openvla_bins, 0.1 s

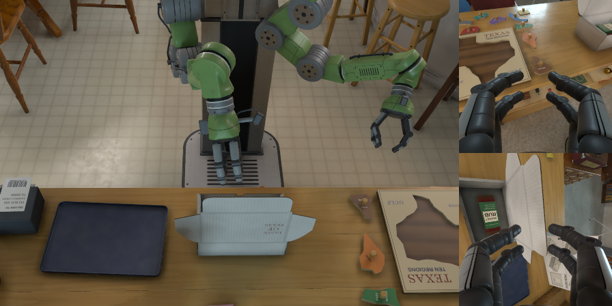R 4 48 1108, 15 94 31, -4 32 -95, 40, tips 18 -29 147, 18 27 146, -18 28 146, -18 -28 146. L 468 -24 1432, -28 96 -6, -95 -27 17, 36, tips 18 26 147, 18 -26 147, -18 -26 147, -18 26 147. Base. Camera 1216, 4 -62 -78

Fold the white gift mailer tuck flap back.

128 132 122 122 121 135 84 128 128 128 128 128 128 128 128 128 128 128 128 128 128 128 128 128 128 72 128 128 128 128 128 128 128 128 128 128 128 128 128 128 128
